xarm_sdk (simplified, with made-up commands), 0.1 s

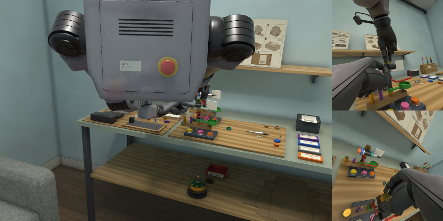R 701 -183 988, -1 0 -100, 52 -85 0, 20, tips 14 29 125, 22 64 125, 5 63 126, -12 43 56, -28 40 51. L 640 -120 911, 12 -80 -58, -67 37 -64, 0, tips 32 -78 95, 26 -106 124, 5 -40 64, -11 -37 59, -27 -36 54. Base. Camera -754 -83 1377, 95 5 -30, 6 -100 2
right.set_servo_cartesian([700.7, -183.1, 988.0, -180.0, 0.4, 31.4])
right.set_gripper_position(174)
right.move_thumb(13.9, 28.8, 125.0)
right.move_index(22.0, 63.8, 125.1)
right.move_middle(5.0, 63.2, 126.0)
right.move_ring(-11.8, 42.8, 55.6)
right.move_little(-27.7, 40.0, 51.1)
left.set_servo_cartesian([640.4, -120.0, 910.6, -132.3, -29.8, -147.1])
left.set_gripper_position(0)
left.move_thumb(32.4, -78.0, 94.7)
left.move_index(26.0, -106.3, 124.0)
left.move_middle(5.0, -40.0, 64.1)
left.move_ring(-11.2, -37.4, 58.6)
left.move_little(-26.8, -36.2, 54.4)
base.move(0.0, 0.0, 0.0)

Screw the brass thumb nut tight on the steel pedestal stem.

right.set_servo_cartesian([701.8, -181.9, 988.3, -179.4, 0.4, 48.8])
right.set_gripper_position(180)
right.move_thumb(14.0, 28.7, 124.7)
right.move_index(22.0, 64.3, 124.4)
right.move_middle(5.0, 63.6, 125.6)
right.move_ring(-11.7, 42.8, 55.5)
right.move_little(-27.5, 40.0, 51.0)
left.set_servo_cartesian([640.7, -119.7, 910.8, -132.3, -29.7, -147.1])
left.set_gripper_position(1)
left.move_thumb(32.4, -78.1, 94.5)
left.move_index(26.0, -110.8, 121.4)
left.move_middle(5.0, -40.2, 64.7)
left.move_ring(-11.1, -37.4, 58.5)
left.move_little(-26.6, -36.2, 54.3)
base.move(-0.1, 0.0, 0.0)
